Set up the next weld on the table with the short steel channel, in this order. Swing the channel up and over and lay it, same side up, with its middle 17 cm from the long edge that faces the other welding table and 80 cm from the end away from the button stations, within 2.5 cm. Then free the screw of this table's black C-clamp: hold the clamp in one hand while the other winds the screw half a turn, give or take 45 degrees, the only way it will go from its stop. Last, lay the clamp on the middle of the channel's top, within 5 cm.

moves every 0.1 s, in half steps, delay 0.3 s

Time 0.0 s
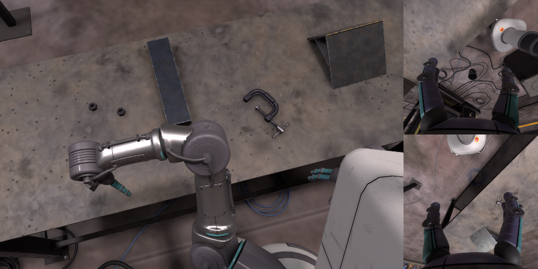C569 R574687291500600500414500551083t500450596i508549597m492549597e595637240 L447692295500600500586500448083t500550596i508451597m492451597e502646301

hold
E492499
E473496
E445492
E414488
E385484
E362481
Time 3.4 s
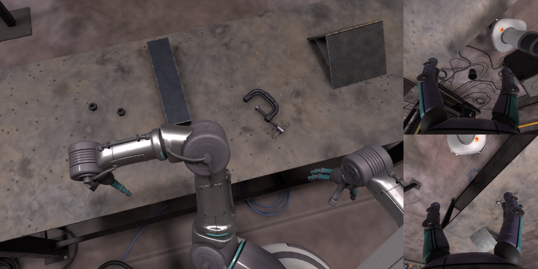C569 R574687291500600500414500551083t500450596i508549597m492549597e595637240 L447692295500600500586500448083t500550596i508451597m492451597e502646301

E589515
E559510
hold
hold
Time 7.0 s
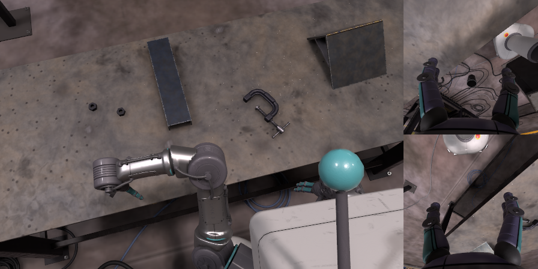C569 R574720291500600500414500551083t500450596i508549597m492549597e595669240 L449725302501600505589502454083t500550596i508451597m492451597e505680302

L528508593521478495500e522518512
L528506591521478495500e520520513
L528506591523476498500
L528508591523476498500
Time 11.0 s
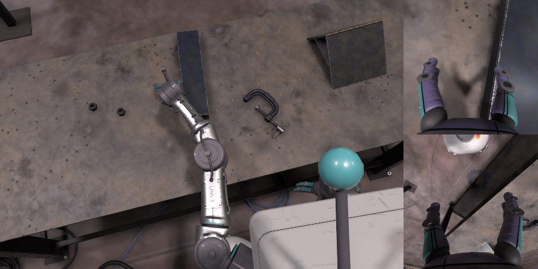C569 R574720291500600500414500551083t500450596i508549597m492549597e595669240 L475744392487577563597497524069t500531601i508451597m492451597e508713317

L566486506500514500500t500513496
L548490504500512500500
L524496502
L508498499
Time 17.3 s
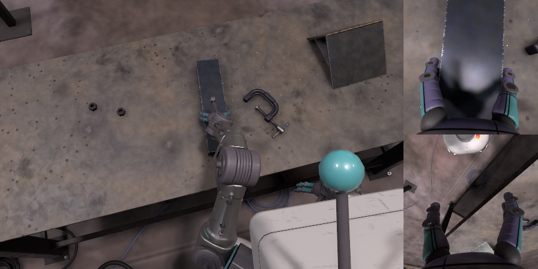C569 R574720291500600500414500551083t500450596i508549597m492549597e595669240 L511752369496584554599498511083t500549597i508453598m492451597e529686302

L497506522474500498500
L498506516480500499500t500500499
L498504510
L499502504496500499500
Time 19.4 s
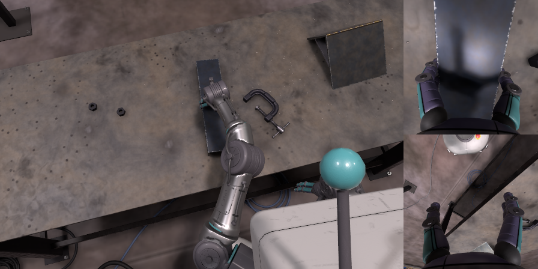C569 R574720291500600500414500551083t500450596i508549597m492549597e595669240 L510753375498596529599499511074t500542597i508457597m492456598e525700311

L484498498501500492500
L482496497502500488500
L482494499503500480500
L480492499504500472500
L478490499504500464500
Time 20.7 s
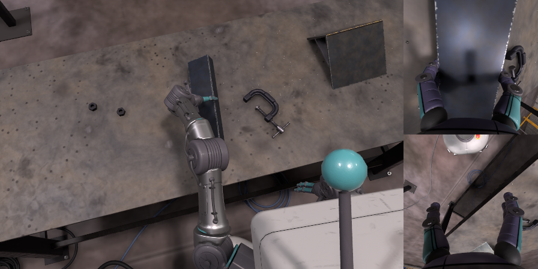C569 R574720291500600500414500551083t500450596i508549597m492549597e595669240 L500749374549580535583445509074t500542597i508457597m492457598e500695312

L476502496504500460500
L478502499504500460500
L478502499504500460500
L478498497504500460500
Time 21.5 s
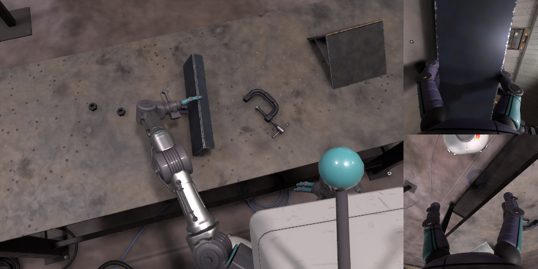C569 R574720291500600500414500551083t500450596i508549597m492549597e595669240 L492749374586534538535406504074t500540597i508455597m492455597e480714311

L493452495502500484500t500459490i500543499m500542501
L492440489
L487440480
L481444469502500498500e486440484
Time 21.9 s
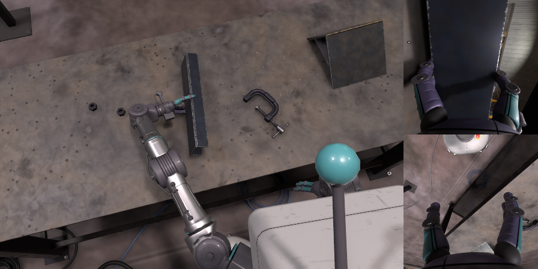C569 R573720292500600500414500551083t500450596i508549597m492549597e595669240 L490743373590520539520402503074t500536598i508451595m492450595e477718310

L472452459
L462464445
L454478434
L448486431
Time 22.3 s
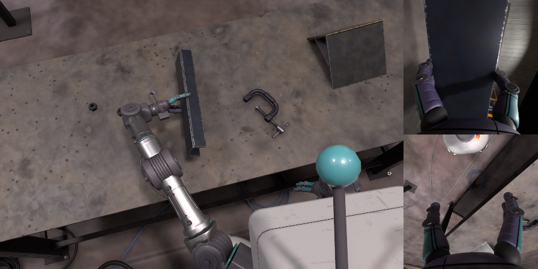C569 R574720292500600500414500551083t500450596i508549597m492549597e595670240 L484733366590519539519402502074t500534598i508450595m492449595e474706306

L450492431
L454502434
L459512441
L470526457500500502500
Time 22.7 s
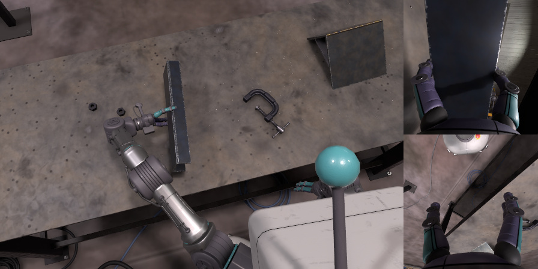C569 R573720292500600500414500551083t500450596i508549597m492549597e595670240 L474732353590519539519402502074t500534598i508450595m492449595e468699298

L482538471499502504500
L491540480501502504500
L494534487501500506500
L501524492500500514500
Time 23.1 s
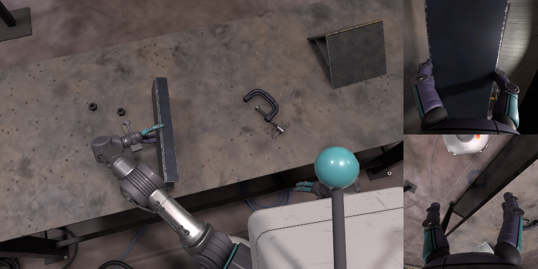C569 R573720291500600500414500551083t500450596i508549597m492549597e595670240 L467739343590520539521402503074t500534598i508450594m492449595e464701295

L511514496498500524500e518480515
L516506499497500532500
L516500501496500536500
L516500499494500538500t500460489i500544501m500543502
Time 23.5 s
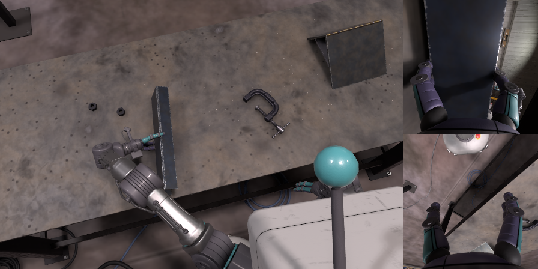C569 R573720292500600500414500551083t500450596i508549597m492549597e595669240 L468747342586533539534406503074t500534598i508450595m492449595e465701296

L516500499494500540500
L518500499496500540500i500540500m500539501
L518500499496500540500
L518500499496500538500
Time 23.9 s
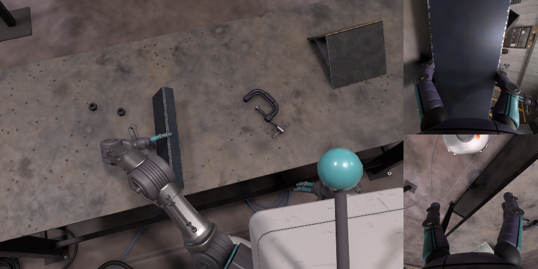C569 R574720291500600500414500551083t500450596i508549597m492549597e595669240 L471747342575554537556417506074t500537598i508453596m492452596e474691299

L518502499496500538500i500538500m500537501
L518502499496500538500
L518502499496500538500
L516504499496500538500
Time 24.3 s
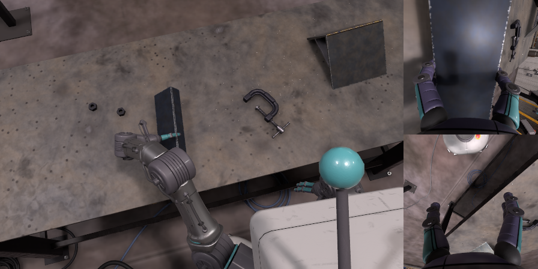C569 R574720291500600500414500551083t500450596i508549597m492549597e595669240 L475748343556575536578438508074t500538598i508453596m492453596e487683300

L516504499496500538500
L514504498496500536500
L514502498497500534500
L512502498497500530500
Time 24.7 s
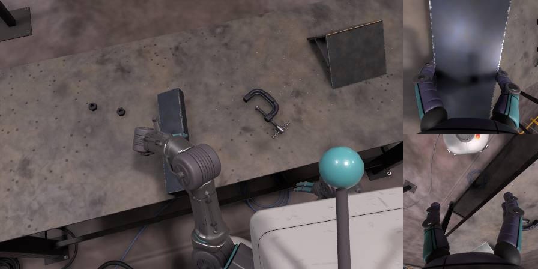C569 R574720291500600500414500551083t500450596i508549597m492549597e595669240 L479750343531589533593464510074t500538598i508453596m492453596e501679301

L510502500498500526500
L508500499497500520500t500457489i500537500m500536502
L506498499498500514500
L504496499500500510500
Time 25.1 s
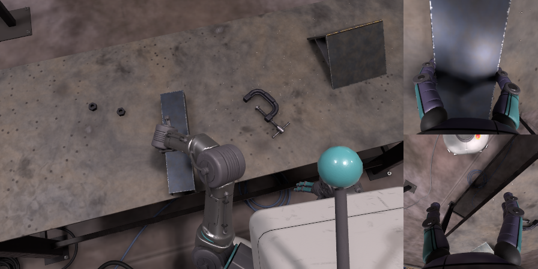C569 R574720291500600500414500551083t500450596i508549597m492549597e595669240 L481752343509595530599488511074t500538598i508453596m492453596e513680301

L502494498501500506500e514506502
hold
hold
L502502498t500466495i500528502m500527503
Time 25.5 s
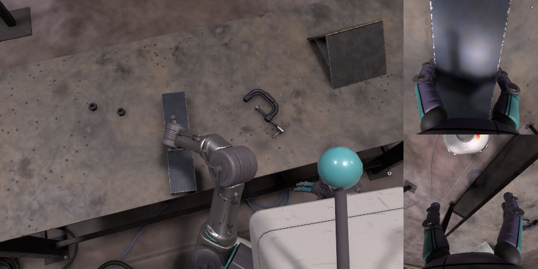C569 R574720291500600500414500551083t500450596i508549597m492549597e595669240 L482753343500596529599497511074t500538598i508453596m492453596e518681301

Lt500488501i500509503m500509503
Lt500501500i500500501m500500501
Li500500501
Lt500501500i500500501m500501501
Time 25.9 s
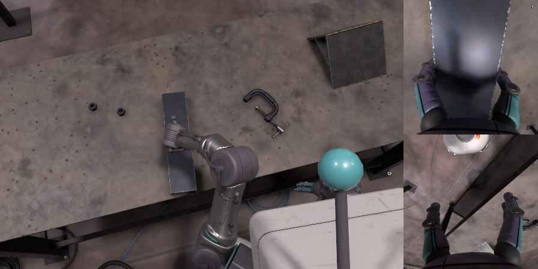C569 R574720291500600500414500551083t500450596i508549597m492549597e595669240 L482753343500595530599496511076t500538598i508452596m492451596e518681302

Lm500501501
L500500500t500503500i500499500m500501501
Lt500507500i500500501m500502502
Lt500508499i500502501m500504502
Lt500507499m500505503
L500496500i500503501m500506503
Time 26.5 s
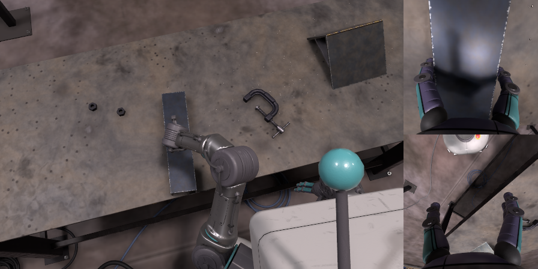C569 R574720291500600500414500551083t500450596i508549597m492549597e595669240 L482753343500596530599497511083t500545598i508448595m492447595e518681302

L502478498t500502499i500503501m500507503
L503456496m500507503
L504438486i500502501m500506502
L505428479m500503501
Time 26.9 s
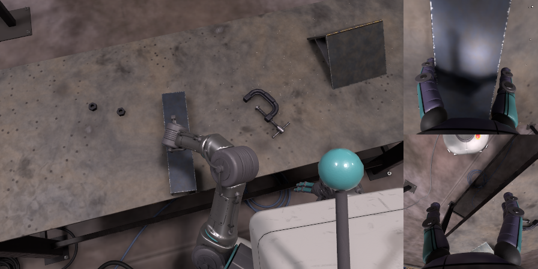C569 R574720291500600500414500551083t500450596i508549597m492549597e595669240 L482750343500596530599496511083t500550597i508450596m492450597e519681301

L505438479i500499500m500499499
L505456483m500497499
L502476490
hold
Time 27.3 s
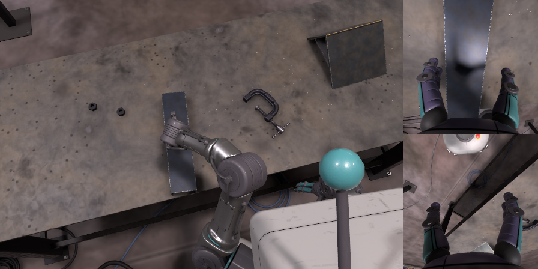C569 R574720291500600500414500551083t500450596i508549597m492549597e595669240 L483736339500595530599496511083t500550596i508451597m492453598e523675294

L500498500
hold
L504500501t500498500i500502500m500501500
L522502512502498500500t500495500i500506500m500505500
L547504524506498501500t500492500i500509500m500508500e537514498
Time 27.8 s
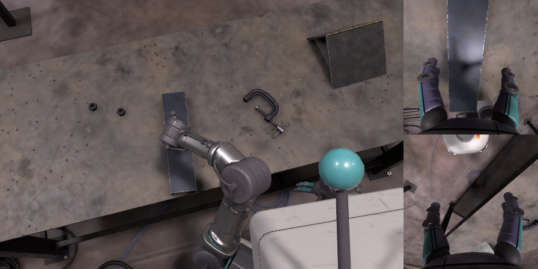C569 R574720291500600500414500551083t500450596i508549597m492549597e595669240 L484734339500596530599496511083t500550596i508450597m492451597e523674292

L574508534510498500500t500490500i500510500m500510500e552520494
L589510540512496500500t500490500i500511500m500510500e558526489
L594510543512494500500t500492500i500511500m500510500e557528487
L598510544512494500500t500493500i500512500m500510500e543520485
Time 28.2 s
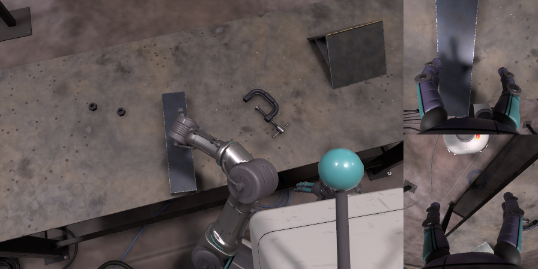C569 R574720291500600500414500551083t500450596i508549597m492549597e595669240 L493735343500594533599496512072t500542596i508459597m492459597e530677291

L598510544512496500500t500495500i500511500m500510500e528510486
L596508546512496500500t500494500i500505500m500508500e522510491
L594508545514496502500t500494500i500504500m500504500e518516499
L596510546514496502500i500501500m500500499e520522503
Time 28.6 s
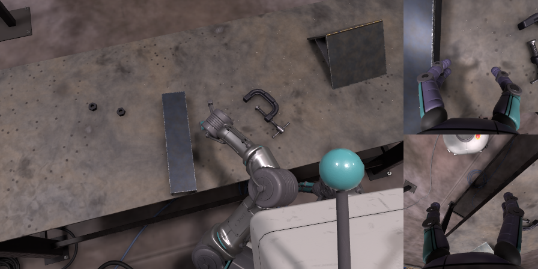C569 R574720291500600500414500551083t500450596i508549597m492549597e595669240 L515738353498591542599495516051t500533597i508472597m492470597e540681288

L596510546512494500500t500493499i500510498m500509498e521530509
L596508546512494498500t500503500i500501500m500501500e520538515
L596508544512496500500t500501500m500501500e517544519
L591510541512496500500t500498500i500498501m500499501e512548524
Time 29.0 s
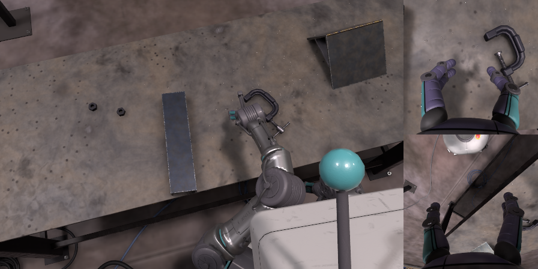C569 R574720291500600500414500551083t500450596i508549597m492549597e595669240 L536740364495586550598495519041t500527596i508476597m492475597e545686289

L572508534510496500500t500497500i500498500m500499500e506542523
L551504524508496499500e503534521
L526502512
L508500503
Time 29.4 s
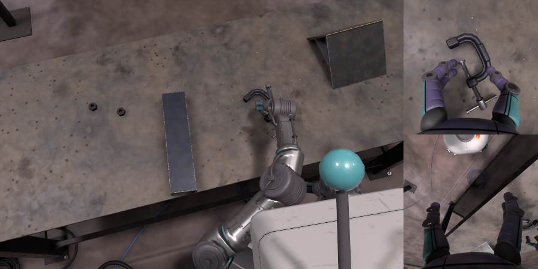C569 R574720291500600500414500551083t500450596i508549597m492549597e595669240 L556742373493582557597494521038t500526596i508476597m492476597e548696294

hold
hold
hold
hold
L502520514500498500500
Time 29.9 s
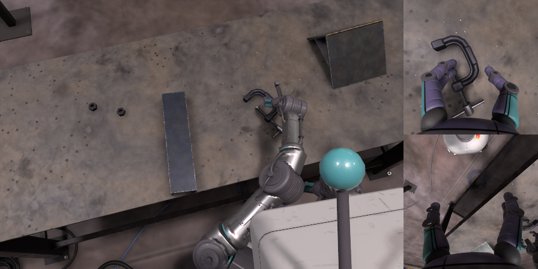C569 R574720291500600500414500551083t500450596i508549597m492549597e595669240 L558742374492581558597493522039t500526596i508476597m492476597e548699296

L504542529500496500500
L503554533500496500500
L502556527500496500500
L501550516
L501538506
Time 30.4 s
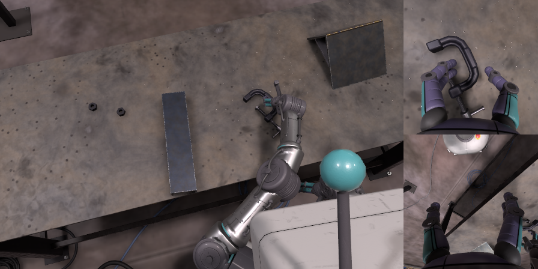C569 R574720291500600500414500551083t500450596i508549597m492549597e595669240 L558750379491581558597493524039t500526596i508476597m492476597e545707302

L500520500
hold
hold
Lt500498499i500502500m500501500
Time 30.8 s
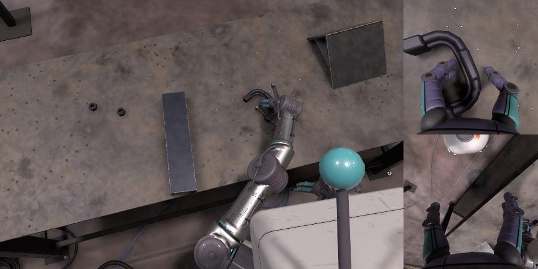C569 R574720291500600500414500551083t500450596i508549597m492549597e595669240 L559758381490581558597493525038t500526596i508476597m492476597e543715305

Lt500495499i500505500m500505500
hold
Lt500495500i500505500
Lt500496500i500505500
Lt500496500i500505500m500504500
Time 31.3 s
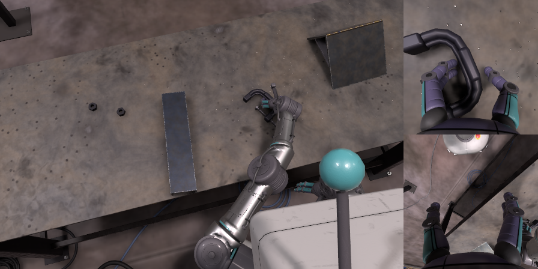C569 R574720291500600500414500551083t500450596i508549597m492549597e595669240 L558758381490581558597494525033t500522596i508479597m492477596e543715305

Lt500496500i500505500m500504500
Lt500496500i500505500m500504500
Lt500496500i500505500m500504500
Lt500501501i500500499m500504501
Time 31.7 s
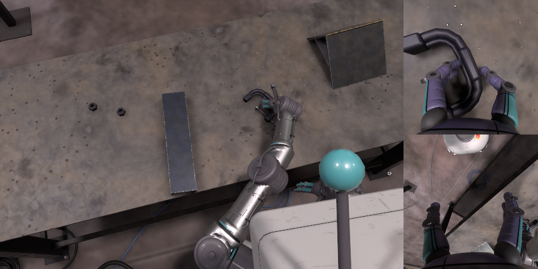C569 R574720291500600500414500551083t500450596i508549597m492549597e595669240 L558758381490581558597494525026t500518596i508483597m492479596e543715305

Lt500501500i500500499
Lm500504501
Lm500505500
Li500499500m500505500
Lm500506500
L500504500m500505500
Lm500505500
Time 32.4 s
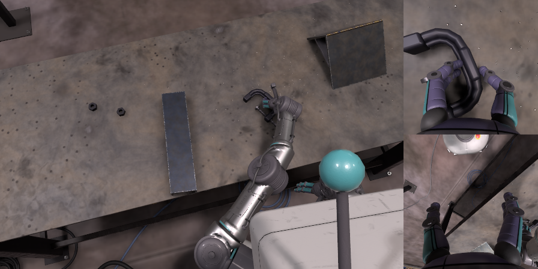C569 R574720291500600500414500551083t500450596i508549597m492549597e595669240 L558758381490581558597494525023t500517596i508484596m492483597e543715305

Lm500505500
Lm500505500
Lm500505500
Lm500505500
